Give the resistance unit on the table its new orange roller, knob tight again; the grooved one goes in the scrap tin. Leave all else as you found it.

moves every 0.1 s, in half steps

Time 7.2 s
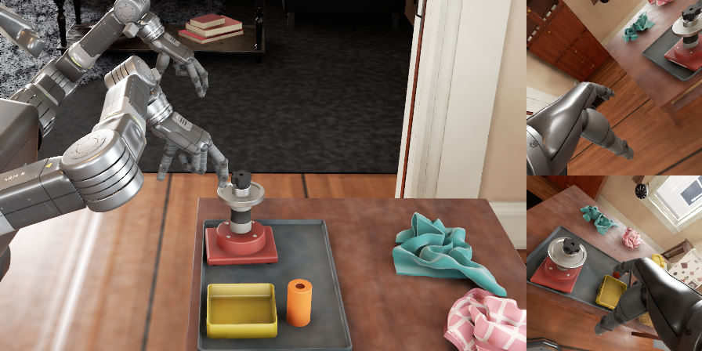C527 R472674588500600499600500492096t515488623i524605624m506606625r490540567l479539559e446632510 L454673698500600500400500508096t515512623i524395624m506394625r490460567l479461559e375677714

B504562507
B504559507
B504556506
B504552505
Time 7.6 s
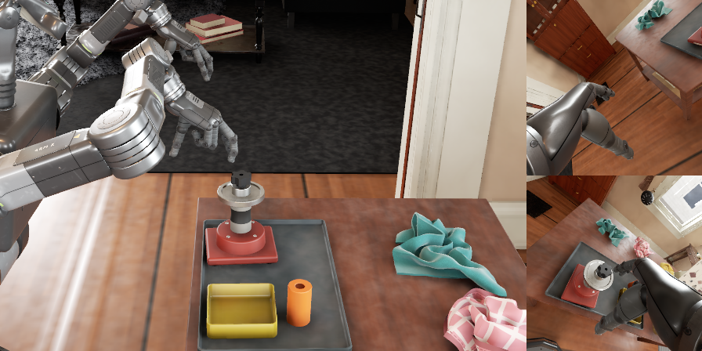C527 R475674615500600499600500494096t515488623i524605624m506606625r490540567l479539559e451632536 L456673725500600500400500507096t515512623i524395624m506394625r490460567l479461559e377677739

B504548505
B504544505
B503538504
B502533503
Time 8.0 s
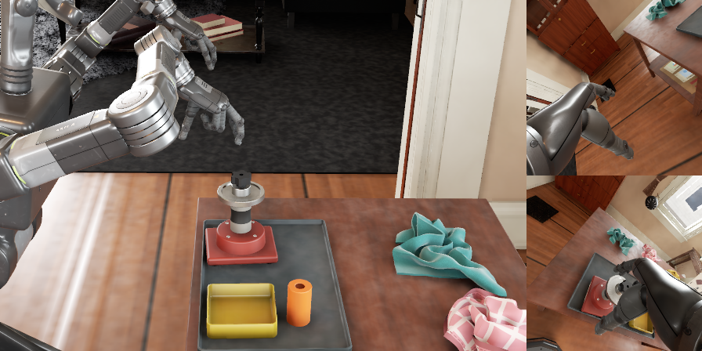C527 R478674635500600499600500495096t515488623i524605624m506606625r490540567l479539559e455632556 L457673744500600500400500505096t515512623i524395624m506394625r490460567l479461559e377677758

B502526503
B502520502
B501514502
B500508501
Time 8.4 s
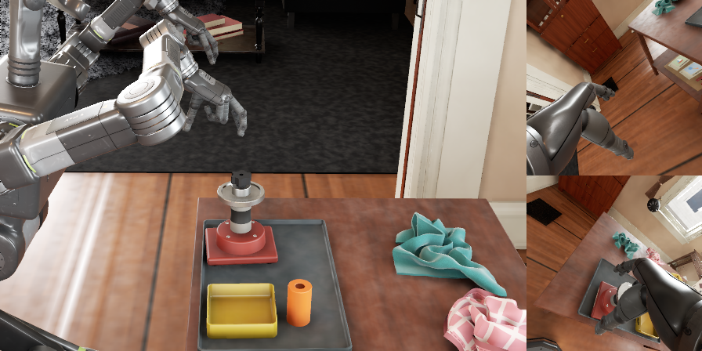C527 R479674644500600499600500496096t515488623i524605624m506606625r490540567l479539559e456632565 L457673753500600500400500505096t515512623i524395624m506394625r490460567l479461559e378677767

hold
hold
hold
hold
